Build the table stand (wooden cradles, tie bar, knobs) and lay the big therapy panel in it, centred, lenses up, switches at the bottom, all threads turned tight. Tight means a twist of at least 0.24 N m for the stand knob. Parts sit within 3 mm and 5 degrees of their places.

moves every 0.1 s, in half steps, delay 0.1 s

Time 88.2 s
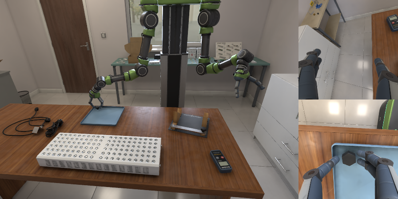C527 R380668558500600500600500505042t500470646i512529646m488529646e479596581 L652607483527572436408538504126t500575645i512426647m488426647e611598583

hold
Rt500505500i500496501m500496501
hold
Rt500505500i500495500m500496500
Rt500505500i500494500m500494500
Rt500505500i500494500m500494500
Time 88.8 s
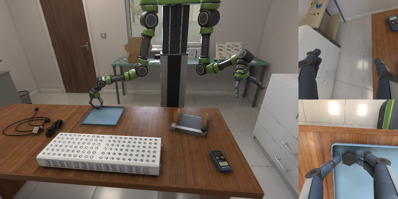C527 R380668558500600500600500505034t500474646i512525647m488526647e479596581 L652607483527572436408538504126t500575645i512426647m488426647e611598583

Rt500505500i500495500m500495500
Rt500502499i500499499m500499499
Rt500506498i500497499m500497499
Rt500509497i500494498m500494498
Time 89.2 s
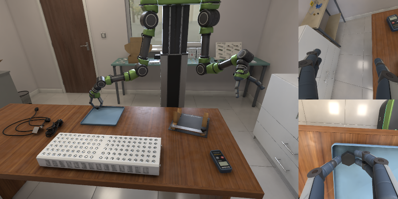C527 R380668558500600500600500505029t500477646i512523647m488523647e479596581 L652607483527572436408538504126t500575645i512426647m488426647e611598583

Rt500509497i500493498m500493498
Ri500492498m500492498
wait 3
R500492502
R500482502
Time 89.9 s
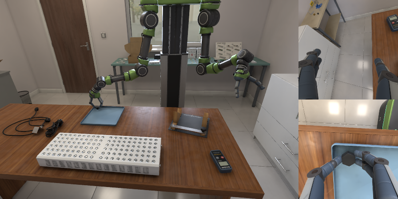C527 R380668558500600500600500505027t500478645i512522647m488522647e479596581 L652607483527572436408538504126t500575645i512426647m488426647e611598583

R500470502
R500460502
R506442499500502500500
R514418496500506500500
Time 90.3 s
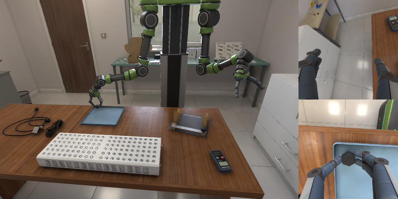C527 R380664558500600500600500505027t500478645i512522647m488522647e480596582 L652607483527572436408538504126t500575645i512426647m488426647e611598583

R536404485500514500500
R570402469500526500500
R603420455500542500500
R627444443500558498500
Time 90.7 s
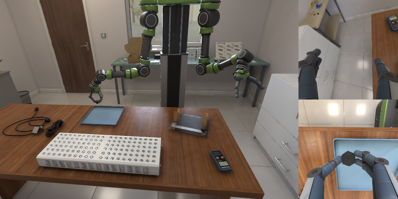C527 R384652555500600500600500499027t500478645i512522647m488522647e484597582 L652607483527572436408538504126t500575645i512426647m488426647e611598583

R640470437500570498500
R648486432500578498500
R652496431500584500500
R651498429500586500500
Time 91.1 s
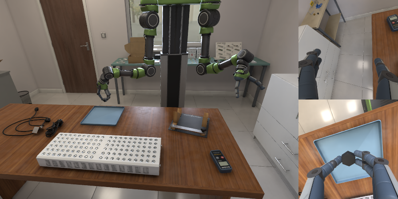C527 R408645544500600499592500460027t500478645i512522647m488522647e496598586 L653607483527572436408538504126t500575645i512426647m488426647e611598583

R642500419494582503500
R623500399485572508500
R601502376472560514500
R582502357460548516500
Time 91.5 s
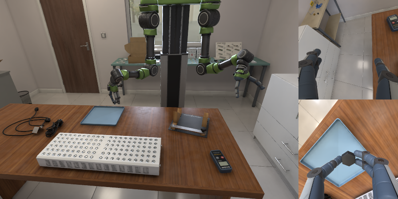C527 R430644531496600495567499425027t500478645i512522647m488522647e498598586 L653607483527572436408538504126t500575645i512426647m488426647e611598583

R575504348451544511500
R576504345444544504500
R585502350443548494500
R595500361441552484500
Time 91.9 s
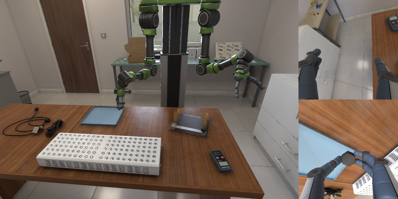C527 R442645506485595473547482413027t500478645i512522647m488522647e496598583 L653607483527572436408538504126t500575645i512426647m488426647e611598583

R603500376446556474500
R607500391451560467500
R610500407460564459500
R610500423467566454500
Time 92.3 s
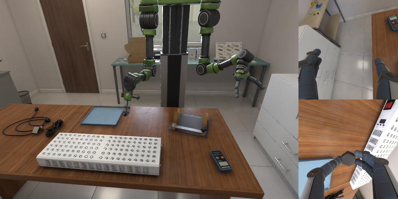C527 R456645488484587453520456412027t500478645i512522647m488522647e496598580 L653607483527572436408538504126t500575645i512426647m488426647e610598583

R612500437477566451500
R616500451484566448500
R620502466494566446500
R626502479504566445500
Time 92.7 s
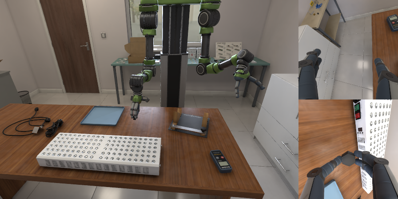C527 R476645476486583446471444422027t500478645i512522647m488522647e496597577 L653607483527572436408538504126t500575645i512426647m488426647e610598583

R630502493516564445500
R636500504525562448500
R642498520535560450500
R648498533544558457500
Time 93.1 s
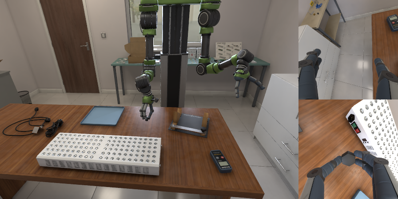C527 R494645475492589454436460434027t500478645i512522647m488522647e496597574 L653607483527572436408538504126t500575645i512426647m488426647e610598583

R648498543552554466500
R645500550555546476500
R634514547551536487500
R622532533544526494500
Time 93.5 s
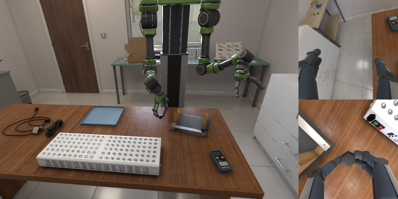C527 R519645483500599483412492453027t500478645i512522647m488522647e499596569 L653607483527572436408538504126t500575645i512426647m488426647e610598583

R596550518530518500500
R560560507
R529554504
hold
